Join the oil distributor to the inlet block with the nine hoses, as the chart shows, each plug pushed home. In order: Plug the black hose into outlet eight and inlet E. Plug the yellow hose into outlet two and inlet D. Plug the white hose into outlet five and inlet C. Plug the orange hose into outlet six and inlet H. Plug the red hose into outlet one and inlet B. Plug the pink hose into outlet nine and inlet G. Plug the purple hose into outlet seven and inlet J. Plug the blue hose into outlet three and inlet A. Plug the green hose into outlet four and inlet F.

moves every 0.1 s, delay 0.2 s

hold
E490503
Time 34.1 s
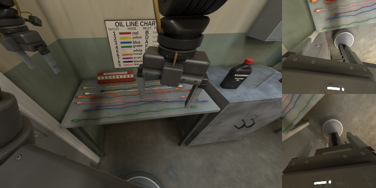C545 R514550294500600500596500471110e573472263 L407550335500600500596500471110e458469291 E516545

E469511
E446520
E436523
E449519
hold
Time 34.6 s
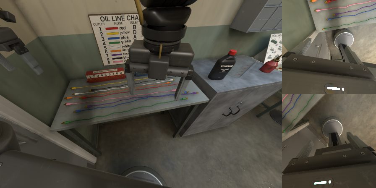C548 R503549296500600500599500488110e566471276 L390549318500600500599500488110e448468284 E506548

hold
hold
hold
hold
hold
hold
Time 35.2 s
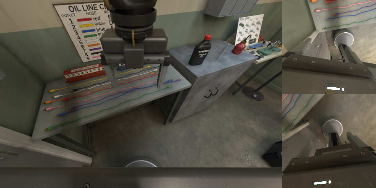C550 R496548297500600500600500498110e561470284 L381548307500600500600500498110e442467279 E500550

R500498500 L500498500
R500494500e500494500 L500494500e500494500
R500489500e500488501 L500489500e500488500
R500484499e500483501 L500484500e500483501
R500480499e500480500 L500479499e500480500
R500474500e500477498 L500474499e500477498
R500472500e500475497 L500472500e500476497
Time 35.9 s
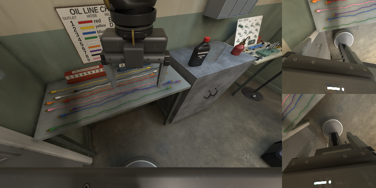C550 R496548297500600500600500498110e561469283 L381548307500600500600500498110e442466279 E500550

R501474500e500476498 L501474500e500477499
R501478500e500478500 L500478500e500478500
R500479500e500478500 L500479500e500478500
R500478500e500478500 L500478500e500478500
R500477500e500477500 L500477500e500477500
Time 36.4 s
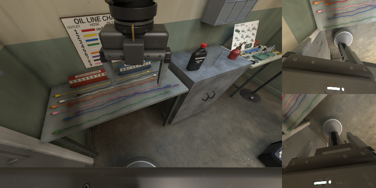C550 R496547297500600500600500498110e561468283 L381547307500600500600500498110e442465278 E500550

R500476499e500477500 L500477500e500477500
R500478499e500478501 L500478500e500478500
R500478500e500478500 L500478500e500478500
R500480501e500478501 L500479500e500478501
R500477500e500477500 L500477500e500477500
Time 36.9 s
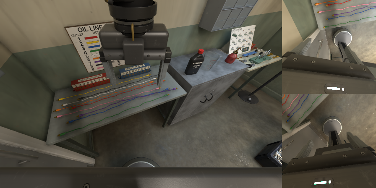C550 R496547297500600500600500498110e561468283 L381547307500600500600500498110e442465278 E500550

R500477500e500478500 L500477499e500478500
R500477500e500478499 L501477499e500478499
R501479499e500478500 L501479499e500479500
R501479499e500478500 L500479500e500478500
R500478500e500478501 L500479501e500478501
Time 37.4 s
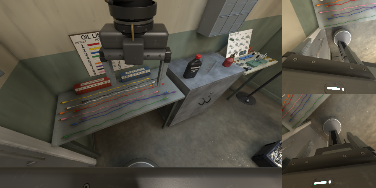C550 R496546297500600500600500498110e561469282 L381546307500600500600500498110e442466278 E500550

R500478501e500478501 L500478501e500478500
R500479500e500478501 L500478500e500478501
R500481500e500479502 L500480499e500479502
R500485499e500481504 L500485499e500480504
R500490500e500487503 L500490500e500486503
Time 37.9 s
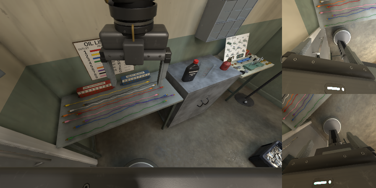C550 R496547297500600500600500498110e561469282 L381547307500600500600500498110e442466278 E500550

R500495500 L500495501
hold
hold
hold
hold
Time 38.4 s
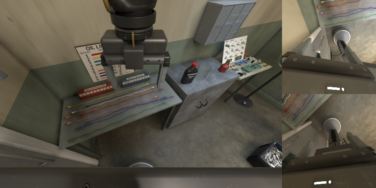C550 R496549297500600500600500498110e561470284 L381549307500600500600500498110e442467279 E500550

R514501506500503500500 L498500511495505505500
R529503512500506499500 L495501525489510510500
R545508520499510499500 L488506540482517515500
R555514525498513500500 L481511549478522517500
R557522528496519502500 L473517552474525518500
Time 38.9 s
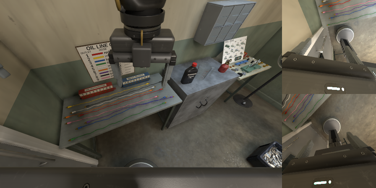C550 R501549299501600500600499494110e566471285 L380549312493600494599506491110e446470286 E500550

R550529528494525505500 L467521550472526517500
R530536531493531509500 L462524546472525516500
R510540535493536513500e540544531 L460525543471525516500
R491541542493538515500e529547533 L461527541470524517500
R480539547494538517500e520548531 L465528540470523518500
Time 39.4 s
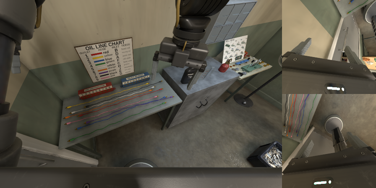C550 R525564314489599493588506452110e594487297 L364558338452579461579519441110e447505318 E500550

R476538551496538517500 L470529538470522520500
R476537553497539518500 L474530536470522521500
R479536553498539517500 L479530532471521523500
R485537553498539517500 L483531529472521524500
R491538552498540516500 L487532527473522525500
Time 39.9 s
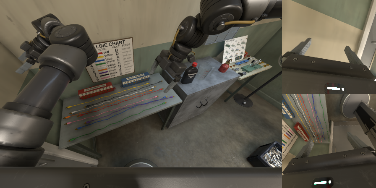C550 R518582336461592500541517410110e602507308 L350572356419538455549501413110e448541329 E500550

R498538550498540515500 L491531526474523526500
R504539546498540514500e508543508 L497530525475525525500
R508539541498540514500e506541506 L502528524476526524500
R511538536497541514500e504541505 L508526523476527523500
R512537531496540515500e502541504 L514525523475528521500
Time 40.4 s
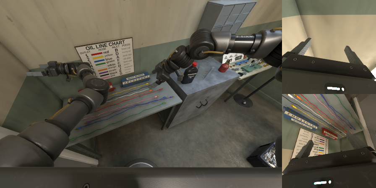C550 R516604364448579532462512408110e607536316 L345590372403479491516469406110e449597317 E500550

R511535527495539516500e500540503 L521526525472528519500
R509533522494538517500e498538503 L527527525471527517500
R506531518494538519500e493537502 L533530524469526516500
R504530514494538520500 L537533522468524515500
R500526511493537521500 L540535520466522515500
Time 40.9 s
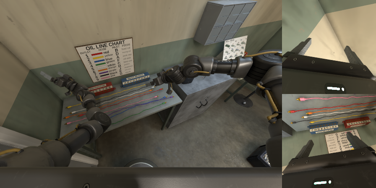C550 R522623378460571558412487454110e607556318 L354605384423459549492430429110e442627292 E500550

R497524508493535522500 L542537517466521515500
R495522505494534523500 L544539514466520515500
R495522501494534524500 L545541510466519516500
R494520498494534525500 L547541505465519517500
R494519496494533525500e485535494 L547541499466518517500
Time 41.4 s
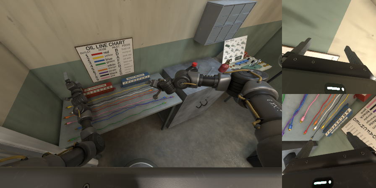C550 R522636383473566570412453511110e602571318 L373622392453482586496403477110e436637276 E500550

R494518492494533526500e485536492 L547540494466519517500
R494517489494533526500 L547538489467519518500
R496517485493532526500 L547534484468520519500
R498516482493532526500 L550531479469521519500
R500515478493532526500 L551526472470521520500
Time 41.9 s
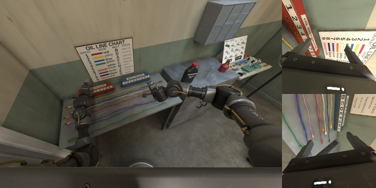C550 R519647379488566575469426560110e594595313 L399646389484532593532412536110e429642264 E500550

R502514475493533526500 L553521467471523521500e486500493
R505513471493532526500 L553515462473524521500e484499494
R509513468492532526500 L553511457476524521500
R512513466492532526500 L552507453480524519500
R515512463491532526500 L550504451484523518500
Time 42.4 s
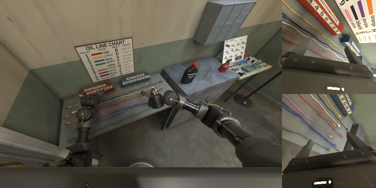C550 R520654368497571570534434568110e590614300 L422657375496568573571451550110e423642260 E500550

R517512460491532525500 L548503450488522516500
R519513456491533524500 L544503448491521514500
R520511452491533522500 L541503447493520511500
R521509449491532521500 L538503447494519508500e501504480
R519504452492526516500 L532502454496515505500e505505480
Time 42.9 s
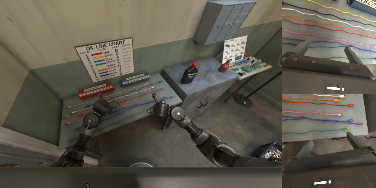C550 R527661349500581559588473538110e584636270 L446660349496584555596489524110e413642256 E500550

R515499459494518510500 L525501462497511503500e505504483
R510496470497511505500 L518501473497507502500e504502488
R506495480498506502500 L513501481497505501500e505502491
R503496490 L507500491
L503500497
